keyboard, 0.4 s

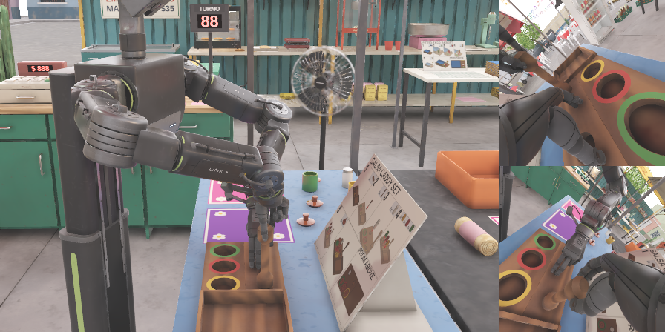R 37 506 1099, -1 100 -2, 24 2 97, 29, tips 11 18 104, 20 60 105, 5 59 104, -8 34 54, -18 33 48. L 13 628 1224, 1 100 -3, -2 3 100, 81, tips 14 8 102, 20 -89 104, 5 -90 105, -9 -34 55, -18 -33 50. Base. Camera 670, 0 31 95, 100 0 0

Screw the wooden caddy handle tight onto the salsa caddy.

R> a1 e37 x16 thumb 0 -4 3 index 0 1 1 middle 0 0 1 ring 0 0 -2 little 1 0 -2
